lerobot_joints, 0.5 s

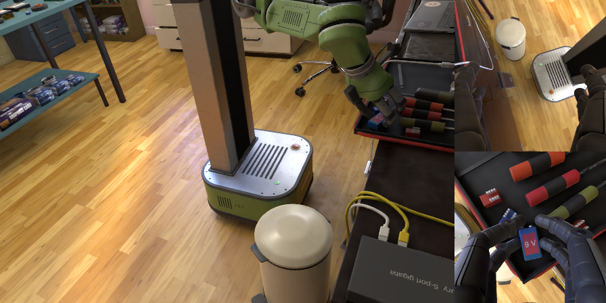R joints 37 -1 46 49 64 -109 35, 526 -376 811, 34 35 -87, 80 -59 7, 11, tips 18 -13 147, 18 14 147, -18 20 147, -18 -21 147. L joints -4 -44 88 62 154 153 114, 348 38 938, -24 -55 -80, -94 35 5, 126, tips 18 74 147, 18 -74 147, -18 -74 147, -18 74 147. Torso joints 724. Camera 562 -1091 1262, -44 66 -61, 88 44 -15
{"right_j1.pos": 36.6, "right_j2.pos": -1.1, "right_j3.pos": 46.1, "right_j4.pos": 48.7, "right_j5.pos": 64.2, "right_j6.pos": -109.1, "right_j7.pos": 34.8, "right_grip.pos": 9, "right_thumb_x.pos": 18.4, "right_thumb_y.pos": -12.9, "right_thumb_z.pos": 146.7, "right_index_x.pos": 18.4, "right_index_y.pos": 14.3, "right_index_z.pos": 146.8, "right_middle_x.pos": -18.4, "right_middle_y.pos": 20.2, "right_middle_z.pos": 147.2, "right_ring_x.pos": -18.4, "right_ring_y.pos": -21.0, "right_ring_z.pos": 147.3, "left_j1.pos": -3.8, "left_j2.pos": -44.1, "left_j3.pos": 87.9, "left_j4.pos": 61.9, "left_j5.pos": 154.0, "left_j6.pos": 152.7, "left_j7.pos": 113.6, "left_grip.pos": 100, "left_thumb_x.pos": 18.4, "left_thumb_y.pos": 74.0, "left_thumb_z.pos": 146.6, "left_index_x.pos": 18.4, "left_index_y.pos": -74.1, "left_index_z.pos": 146.5, "left_middle_x.pos": -18.4, "left_middle_y.pos": -74.1, "left_middle_z.pos": 146.5, "left_ring_x.pos": -18.4, "left_ring_y.pos": 74.1, "left_ring_z.pos": 146.5, "t1.pos": 723.6}

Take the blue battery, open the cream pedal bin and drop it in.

{"right_j1.pos": 36.6, "right_j2.pos": -1.1, "right_j3.pos": 46.0, "right_j4.pos": 48.7, "right_j5.pos": 64.2, "right_j6.pos": -109.1, "right_j7.pos": 34.8, "right_grip.pos": 0, "right_thumb_x.pos": 18.4, "right_thumb_y.pos": -7.1, "right_thumb_z.pos": 145.8, "right_index_x.pos": 18.4, "right_index_y.pos": 7.1, "right_index_z.pos": 146.0, "right_middle_x.pos": -18.4, "right_middle_y.pos": 17.5, "right_middle_z.pos": 145.9, "right_ring_x.pos": -18.4, "right_ring_y.pos": -16.8, "right_ring_z.pos": 146.2, "left_j1.pos": -3.8, "left_j2.pos": -44.1, "left_j3.pos": 87.9, "left_j4.pos": 61.9, "left_j5.pos": 154.0, "left_j6.pos": 152.7, "left_j7.pos": 113.6, "left_grip.pos": 100, "left_thumb_x.pos": 18.4, "left_thumb_y.pos": 74.0, "left_thumb_z.pos": 146.6, "left_index_x.pos": 18.4, "left_index_y.pos": -74.1, "left_index_z.pos": 146.5, "left_middle_x.pos": -18.4, "left_middle_y.pos": -74.1, "left_middle_z.pos": 146.5, "left_ring_x.pos": -18.4, "left_ring_y.pos": 74.1, "left_ring_z.pos": 146.5, "t1.pos": 723.6}
